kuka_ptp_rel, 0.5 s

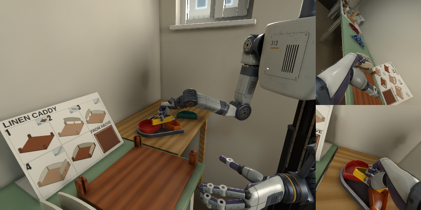R joints 5 1 -7 108 -43 -79 68, 542 -299 94, 34 -15 -93, 43 -85 29, 0, tips 16 41 123, 22 55 126, 3 52 124, -13 49 122, -27 50 109. L joints -19 24 6 114 64 -10 55, 516 272 198, 67 -74 1, -74 -67 8, 96, tips 15 12 123, 21 -106 124, 4 -106 125, -13 -107 122, -28 -104 102. Torso joints 796. Base. Camera 700 582 494, -15 -93 -33, -99 16 -2

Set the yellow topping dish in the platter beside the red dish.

R: PTP_REL {A1 3.97, A2 1.88, A3 -6.49, A4 -4.98, A5 -2.03, A6 -7.84, A7 9.04}
L: PTP_REL {A1 -0.01, A2 0.12, A3 -0.05, A4 -0.06, A5 0.12, A6 0.11, A7 -0.01}
